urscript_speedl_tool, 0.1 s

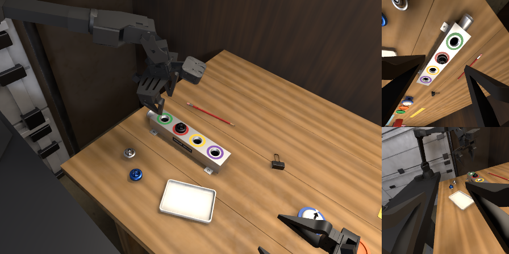R 173 415 149, -77 11 63, 63 3 77, 66. L -21 475 503, 20 98 5, 31 -12 94, 66. Camera 610, 7 74 66, 100 -9 0

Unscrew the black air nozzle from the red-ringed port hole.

speedl(in_tool([0.000, 0.000, 0.000, 0.00, 0.00, 0.00]), a=5) # right
rq_move(0) # right
speedl(in_tool([-0.061, 0.050, 0.097, 0.25, 0.30, 1.87]), a=5) # left
rq_move(0) # left
